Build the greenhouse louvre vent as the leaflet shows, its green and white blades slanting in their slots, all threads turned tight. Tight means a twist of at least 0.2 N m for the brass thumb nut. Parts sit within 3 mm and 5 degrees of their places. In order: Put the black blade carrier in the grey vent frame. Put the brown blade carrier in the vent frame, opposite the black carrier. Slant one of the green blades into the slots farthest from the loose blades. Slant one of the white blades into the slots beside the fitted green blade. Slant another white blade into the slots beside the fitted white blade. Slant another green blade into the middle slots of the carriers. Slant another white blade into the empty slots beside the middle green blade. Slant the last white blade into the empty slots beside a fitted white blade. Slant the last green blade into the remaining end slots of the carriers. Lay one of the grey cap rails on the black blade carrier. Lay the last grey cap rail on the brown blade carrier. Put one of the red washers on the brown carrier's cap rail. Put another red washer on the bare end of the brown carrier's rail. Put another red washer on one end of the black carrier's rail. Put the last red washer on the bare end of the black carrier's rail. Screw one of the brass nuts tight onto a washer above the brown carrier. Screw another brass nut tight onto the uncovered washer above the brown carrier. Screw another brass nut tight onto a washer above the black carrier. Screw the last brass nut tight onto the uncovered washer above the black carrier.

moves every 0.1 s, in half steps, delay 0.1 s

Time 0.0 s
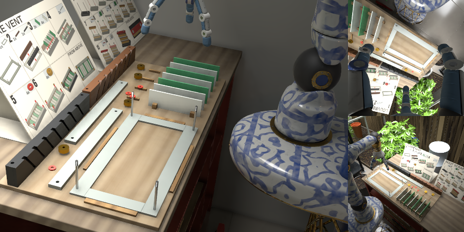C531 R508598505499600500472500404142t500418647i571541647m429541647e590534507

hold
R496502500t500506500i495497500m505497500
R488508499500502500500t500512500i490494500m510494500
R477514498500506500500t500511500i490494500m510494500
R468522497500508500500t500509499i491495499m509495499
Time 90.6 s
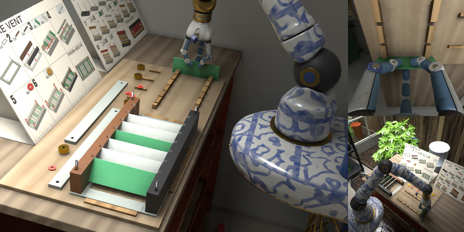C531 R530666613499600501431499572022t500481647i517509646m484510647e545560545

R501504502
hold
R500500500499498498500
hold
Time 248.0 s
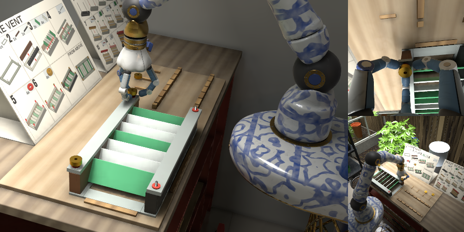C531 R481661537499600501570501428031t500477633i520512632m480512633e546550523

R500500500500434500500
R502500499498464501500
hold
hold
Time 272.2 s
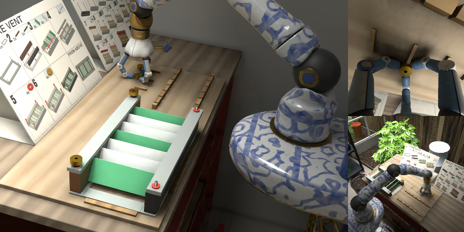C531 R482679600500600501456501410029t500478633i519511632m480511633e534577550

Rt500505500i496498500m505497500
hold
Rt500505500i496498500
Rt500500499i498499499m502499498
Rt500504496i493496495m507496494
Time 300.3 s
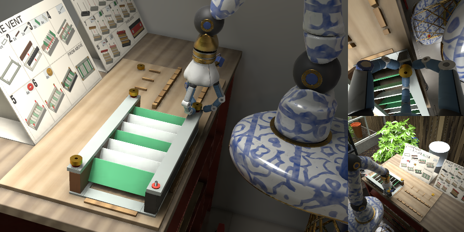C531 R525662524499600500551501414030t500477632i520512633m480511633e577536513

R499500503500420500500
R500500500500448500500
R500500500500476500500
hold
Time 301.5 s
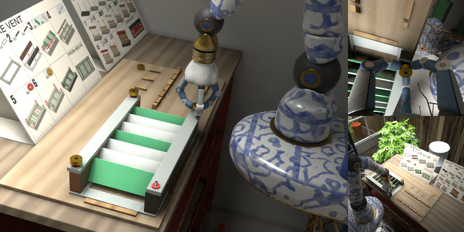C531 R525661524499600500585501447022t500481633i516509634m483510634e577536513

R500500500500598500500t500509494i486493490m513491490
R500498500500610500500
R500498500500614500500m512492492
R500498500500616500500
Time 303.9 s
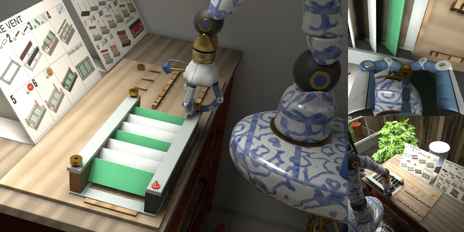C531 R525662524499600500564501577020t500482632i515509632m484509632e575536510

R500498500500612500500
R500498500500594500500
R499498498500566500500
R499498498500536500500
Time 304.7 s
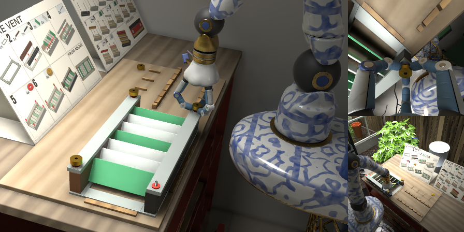C531 R525662524499600500600501494020t500482632i515509632m484509632e576536509

R498498501500486500500t500500499i499500500m501500500
R497498499500478500500t500499500i501500500m499500500
R499498498500470500500t500498500i501501500m499501500
R500500500500458500500t500498500i502500499m499501499
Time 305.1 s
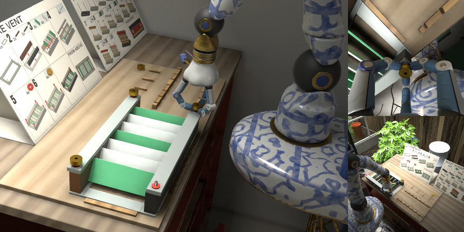C531 R525662524499600500600501503023t500481632i516510633m483510633e576536509

R500500500500446500500t500497500i502500499m498501499
R500500500500424500500i502501499
R500500500500402500500i501501500m499501500
R500500500500388500500i502501500
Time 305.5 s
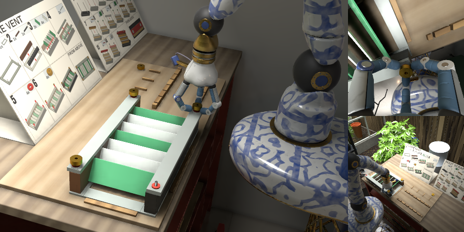C531 R525662524499600500591501542027t500478632i518511632m481511632e576536510

R500500500500388500500
R499498498500388500500
R499498498500388500500t500499501i501500501m499500501
R500500500498388501500
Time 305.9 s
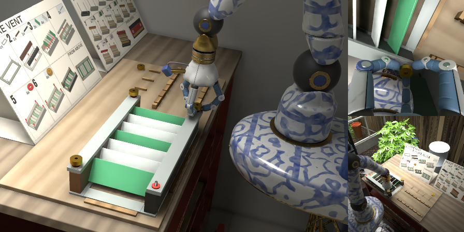C531 R525662524499600500532500595029t500477632i520511632m481511632e576536510

R500500500498388501500
R500500500500386500500
R500500500500388500500
R502500499500386500500
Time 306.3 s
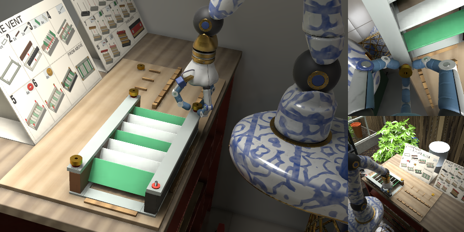C531 R525662524499600500453500588031t500477633i520511633m480511633e576536511

R502500499500388500500
R502500499500386500500
R500500500500388500500
R500498500500388500500
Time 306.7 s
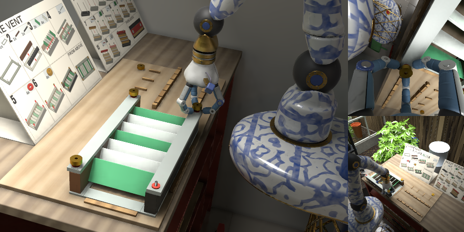C531 R525662523499600500403499525031t500476633i520511633m480511633e576536511

R500498500500388500500
R500500500500388500500
R501500502500386500500
R501500502500386500500
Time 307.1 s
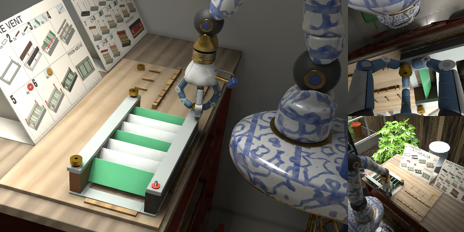C531 R525662523499600500416500447031t500476633i520511633m480511633e576536512

R501500502500388500500
R500500500500388500500
R500500500500386500500
R501498502500388500500
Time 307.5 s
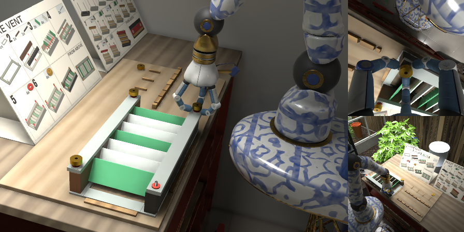C531 R525662524499600500482500402031t500476633i520511633m480511633e576536513

R501498502500386500500
R500500500500388500500
R500500500500392500500
R498500501500408500500
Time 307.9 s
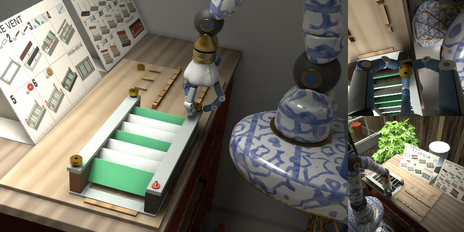C531 R525662524499600500560501420031t500476633i520511633m480511633e577536513

R498500501500432500500
R500500500500464500500
hold
hold
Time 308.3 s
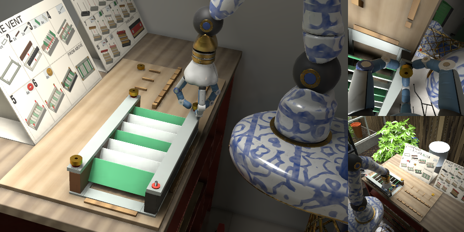C531 R525662524500600500591501459031t500476633i520511633m480511633e576536514

hold
R500500500500504500500t500503500i497499500m503499500
R500500500500508500500t500506500i495498500m504498500
R500500500500514500500i495497500m505498500
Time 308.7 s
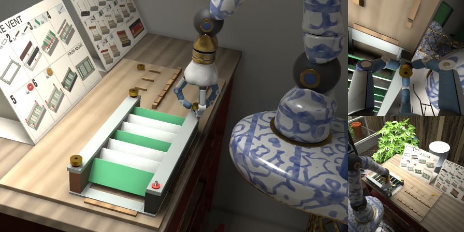C531 R525662524499600500591501458030t500477633i520511633m480511633e577536514

R500500500500518500500t500501500i495497500m504497500
R501500502500526500500i499499499m501499499
R501500502500540500500t500504497i494497496m506496496
R500500500500568500500t500509494i488494491m512492491
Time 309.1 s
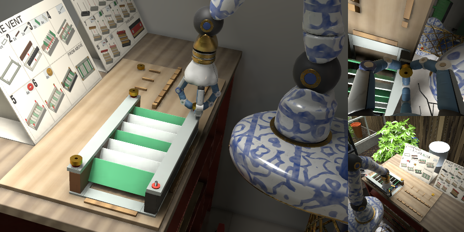C531 R525662524500600500585501447023t500480633i516509633m483510633e576536514

R499500498500596500500t500512492i484492488m516489487
R500498500500612500500t500511493i485493489m515489488
R500498500500616500500t500510494m514490489
R500498500500616500500i485495490
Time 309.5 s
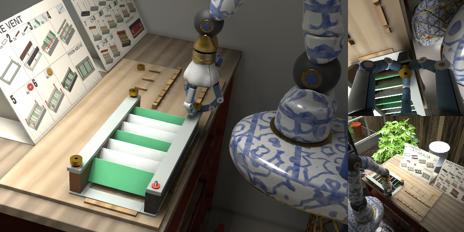C531 R525662524499600500538500407019t500482631i515507632m485510632e576536513

R499496498500616500500m514489489
R499498498500616500500
R499498498500616500500
R500498500499614498500
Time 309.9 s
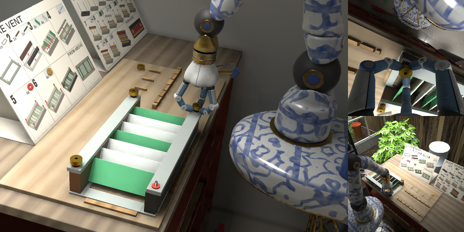C531 R525662524499600500456500410019t500482632i515507632m485510632e576536512

R498498501499612498500
R498498501500590500500
R500498500500570500500
R500498500500560500500
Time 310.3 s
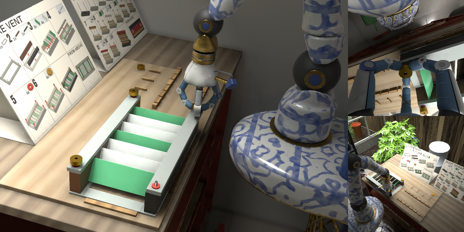C531 R525662523500600500406500466019t500482632i515507632m485510632e576536512

R500498500500556500500t500508495i487497492m512489491
R500498500500558500500t500506496i489499494m509491493
R500498500500558500500
R500498500500556500500
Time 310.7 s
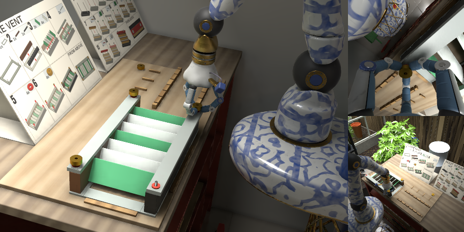C531 R525662523499600500400499509020t500482632i515507632m484510632e576536512

R500498500500556500500
R500498500500558500500
R500498500500558500500
R500498500500558500500
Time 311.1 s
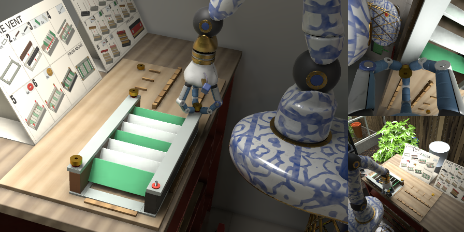C531 R525662523499600500412500548020t500482632i515507632m484510632e575536511

R500498500500558500500
R500498500500558500500t500508496i487498493m511489491
R500498500500558500500t500509495i486497492m512488490
R500498500500558500500t500510494i484496490m514487488
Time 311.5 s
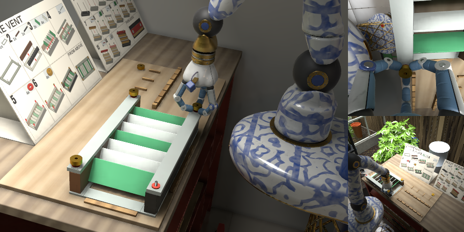C531 R525662524499600500439500580020t500482632i515507632m484510632e575536511

R500498500500558500500i484497490
R500498500500558500500
R501498502500556500500m513486488
R500498500500542500500
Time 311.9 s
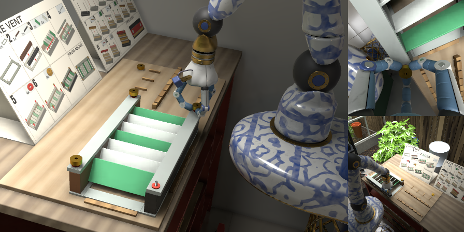C531 R525662524499600500477500597019t500482632i515506631m485511632e575536511

R500498500500528500500
R500498500500522500500i483500490m512484488
R502498499500520500500
R502498499500520500500
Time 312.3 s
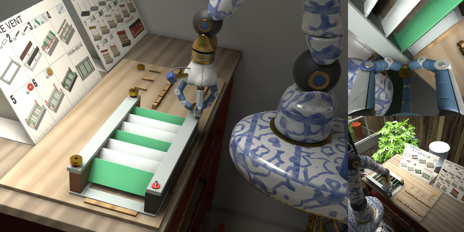C531 R525662524499600500500500600019t500482632i516505631m485512632e575537511

R500500500500500500500i483502491m511483488
hold
hold
hold
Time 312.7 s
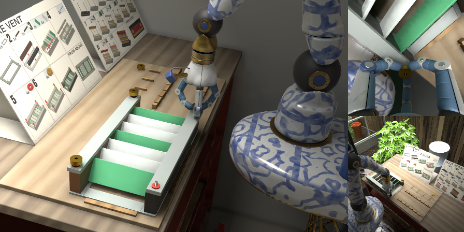C531 R525662524499600499503501600019t500482631i515506631m485511632e575537511

hold
R500498500500494500500t500508495i485499492m512486489
R500498500500486500500t500504498i493499497m506494496
R500498500500478500500t500499500i500499500m501500500
R500496500500474500500i501501500m499500500
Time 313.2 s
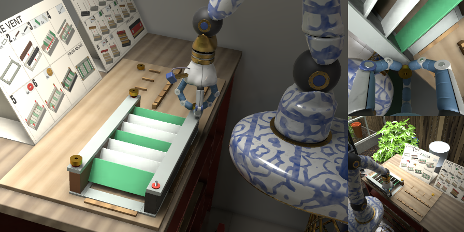C531 R525662524500600499497500600019t500482632i515506631m485511632e575537511

R500492500500468500500t500498500i501501500m499500500
R500484500500466500500t500498499i501501499m499501499
R500470504500474500500t500498499i502501499m499501499
R495462513500482500500m499501499
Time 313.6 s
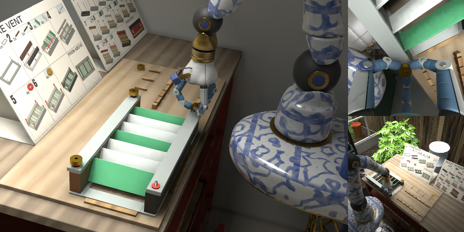C531 R525661524500600500476500597024t500479632i517507632m482512633e576536511

R481466540500468500500i502502500
R467476571500446500500t500500501i501503501m499499501
R454492601500422500500i501503501
R447506619500406500500t500500501
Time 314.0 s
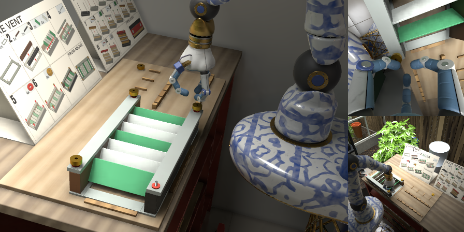C531 R521654532499600500452500588027t500478631i519509631m481513632e578536512

R444514625501400502500
R442516631501398502500
R442516631501398502500
R442518631501398502500
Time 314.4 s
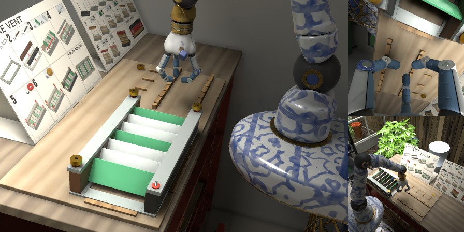C531 R510656557500600499407500536028t500478632i519510632m481512633e563542523

R441518629502398504500i500501500
R442518631502396504500
R443518628504398503500
R443520628504400503500
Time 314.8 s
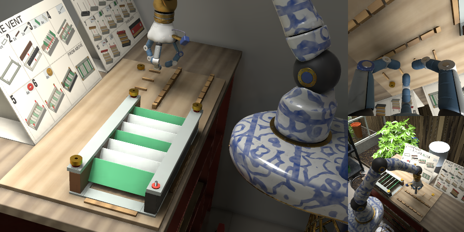C531 R498659585500600499407500463028t500478632i519511632m481512633e552554542

R442524626502400504500
R448530615502410504500
R461542587504432503500
R474548554504458503500
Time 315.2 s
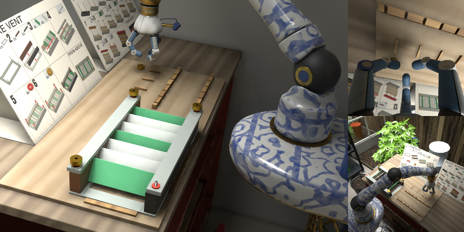C531 R487664611501600499453499412028t500478632i519511632m481512633e545575561

R485542525504480503500
R494532507
R499522498501498502500
R499514498
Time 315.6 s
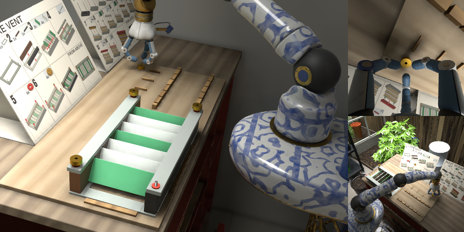C531 R483672618500600500471500404028t500478632i519511632m481512633e542587566

hold
hold
hold
hold
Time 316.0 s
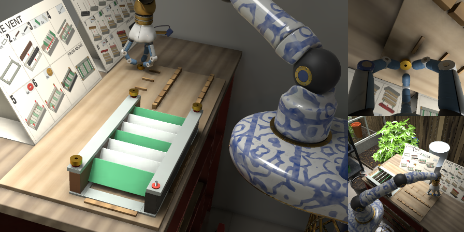C531 R483674618499600500472500404028t500478632i519511632m481512633e542587566

R498508501
R498518501502500499500
R500522500
R499520498
R500512500
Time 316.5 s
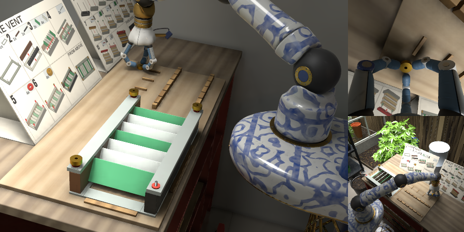C531 R483677618500600501472501404028t500478632i519511632m481512633e541589566

R500508500
hold
hold
R500500500
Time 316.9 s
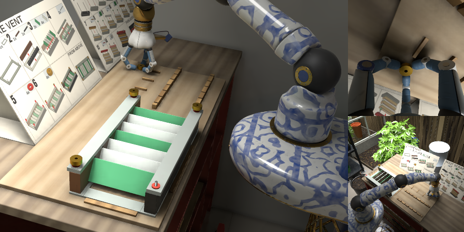C531 R483679618500600501472501404028t500478632i519511632m481512633e541589567

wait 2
Rt500503500i498499500m503498499
Rt500505500i496498500m504497499
Rm504497500
Rt500499500i501500500m504497500
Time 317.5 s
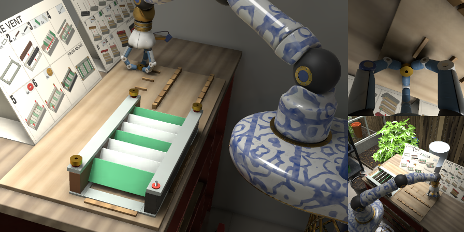C531 R483679618500600501472501404023t500481633i517511632m483510632e541589567

Rt500501498i497498498m503498498
Rt500505496i492495495m507496494
Rt500507496i490494494m508496494
hold
R500498500
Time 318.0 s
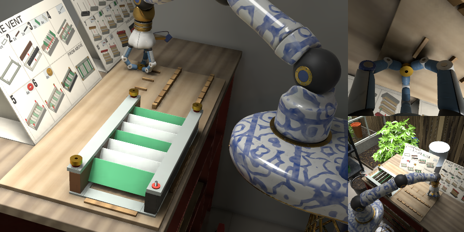C531 R483679618500600501472501404021t500481632i517510632m485508631e541589567

hold
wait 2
R500494500
R500488500
R501472497
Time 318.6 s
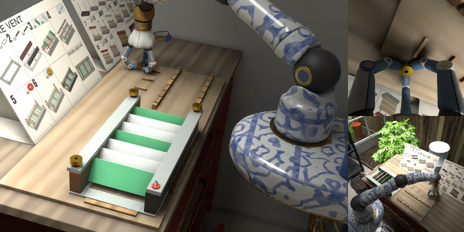C531 R483679618500600501472501404021t500482632i517510632m485508631e541589567

R502456490500498500500
R504440465500488500500
R505436436500476500500
R510446403499464498500t500506497i491494494
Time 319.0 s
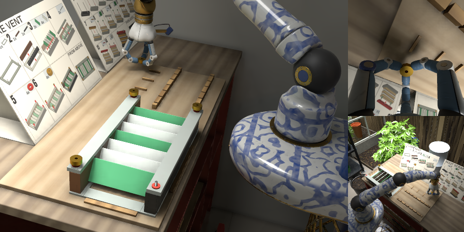C531 R483671615499600501475501403021t500482632i517510632m485508631e543582564

R512462380499456498500t500507497i490493493m509496495
R514474370497452499500t500508496i488493492m510495494
R515480365497450499500t500508495i488492491m511495493
R515484365497450499500
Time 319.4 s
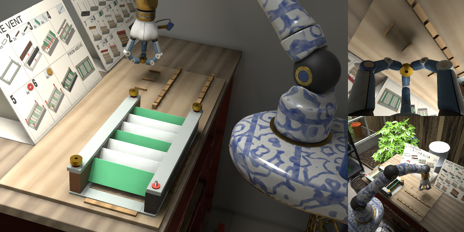C531 R485662592499600502504502400020t500482632i517510632m485508631e549564554

R514484363499450498500
R515484365499450498500
R514484368497450499500
R513484366497448499500
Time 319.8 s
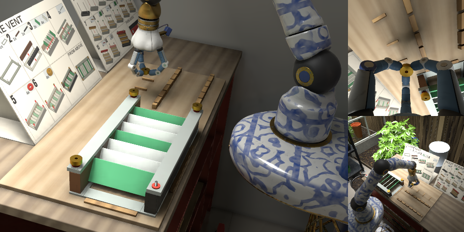C531 R488659564499600502539502408020t500482631i516510631m485508631e555552542

R514484368499450498500
R513484366499450498500
R514484368497452499500
R514484368497450499500
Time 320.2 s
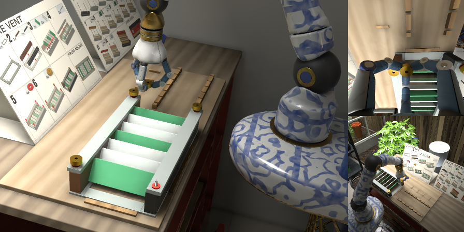C531 R491655536499600502569502428020t500482631i516510631m485508631e558546532

R514484368497450499500
R512486369499452498500
R513484366499450498500
R512484369497450499500
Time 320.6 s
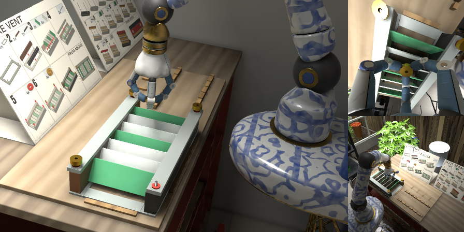C531 R494652508499600501590502457020t500482631i516510631m485508631e560543523

R511484367497450499500
R512484369497452499500
R513484366497452499500
R514486368498452501500
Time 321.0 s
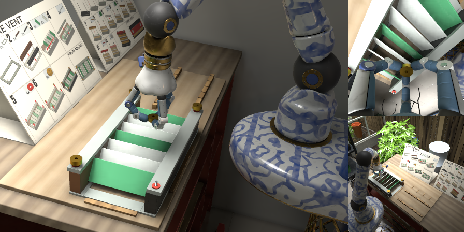C531 R496649480499600501600501492020t500482631i516510631m485508631e556544516

R511488371498452501500
R511494376498452501500
R511502387498458501500
R509518419498470501500
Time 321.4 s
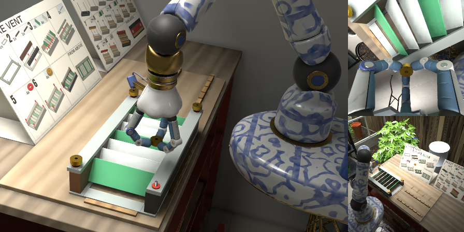C531 R499647453499600500596501527020t500482631i516510631m485508631e547548508

R506530451498482501500
R501530479
R500522496500498500500
R501514502
